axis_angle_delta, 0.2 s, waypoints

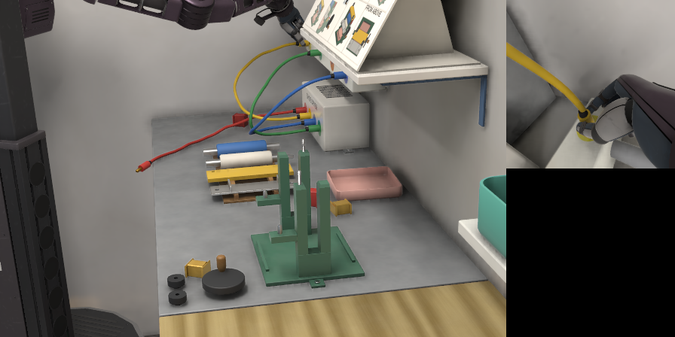R 557 -575 1035, 17 -57 -80, 87 48 -15, 4, tips 14 29 104, 14 52 105, 6 38 53, -8 36 47, -19 35 43. Base. Camera -1517 -1297 1447, 86 37 -34, 38 -92 -5

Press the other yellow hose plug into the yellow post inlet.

position: 0.2 -1.3 0.4; rotation: 0.01 0.00 1.00 2.5; gripper: 0.0; thumb: 0.2 2.9 -1.5; index: 0.5 -3.0 -1.6; middle: 0.0 0.0 0.0; ring: 0.0 0.0 0.0; little: 0.0 0.0 0.0
base: 0.0 0.0 0.0
